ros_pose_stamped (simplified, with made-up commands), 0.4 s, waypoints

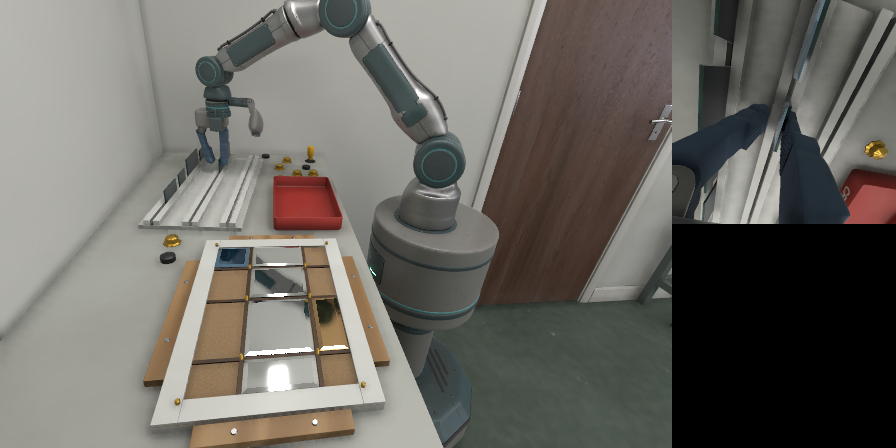R 603 -233 46, 0 0 -100, -100 7 0, 20. Base. Camera 440 808 405, -17 -86 -48, -99 15 8
pose: {position: {x: 0.6030, y: -0.2329, z: 0.0465}, orientation: {x: -0.683, y: 0.731, z: -0.001, w: 0.002}}
gripper: {position: 0.0200}
base: {forward: 0.0000, left: 0.0000, turn_left: 0.000}

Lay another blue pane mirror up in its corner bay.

pose: {position: {x: 0.6029, y: -0.2322, z: 0.0410}, orientation: {x: -0.683, y: 0.731, z: 0.000, w: 0.002}}
gripper: {position: 0.0000}
base: {forward: 0.0001, left: 0.0000, turn_left: 0.000}
